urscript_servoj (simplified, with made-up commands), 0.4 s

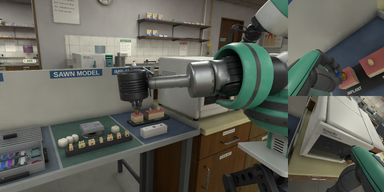R joints 118 35 -76 120 -97 101 -96, 391 -30 333, 0 0 -100, 100 0 0, 96, tips 15 -12 123, 21 106 124, 4 106 125, -13 107 122, -28 104 102. L joints 58 79 -56 102 54 -66 55, 524 445 95, -2 -1 -100, -89 -46 2, 5, tips 20 -36 124, 25 -58 126, 5 -55 124, -10 -43 56, -22 -42 51. Torso joints 277. Base. Camera -468 551 411, 96 -14 -24, -14 -99 2
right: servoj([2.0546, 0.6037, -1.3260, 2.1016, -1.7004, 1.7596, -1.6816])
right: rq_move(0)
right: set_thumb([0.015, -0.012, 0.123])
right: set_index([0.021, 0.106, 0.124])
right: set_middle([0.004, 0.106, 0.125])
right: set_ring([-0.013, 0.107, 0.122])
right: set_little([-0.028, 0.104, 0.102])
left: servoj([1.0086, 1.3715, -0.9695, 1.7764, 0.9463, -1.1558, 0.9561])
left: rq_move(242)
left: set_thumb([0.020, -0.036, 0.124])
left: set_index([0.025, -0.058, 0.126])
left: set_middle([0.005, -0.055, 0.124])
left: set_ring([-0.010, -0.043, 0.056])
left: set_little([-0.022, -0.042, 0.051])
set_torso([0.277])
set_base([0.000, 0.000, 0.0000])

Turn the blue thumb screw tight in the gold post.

right: servoj([2.0543, 0.6039, -1.3262, 2.1008, -1.7007, 1.7592, -1.6825])
left: servoj([1.0191, 1.3165, -0.9661, 1.7766, 0.8434, -1.3115, 1.1812])
left: rq_move(226)
left: set_thumb([0.021, -0.033, 0.124])
left: set_index([0.024, -0.062, 0.126])
left: set_middle([0.005, -0.059, 0.124])
left: set_ring([-0.011, -0.042, 0.056])
left: set_little([-0.021, -0.041, 0.052])
set_base([0.000, 0.000, -0.0002])
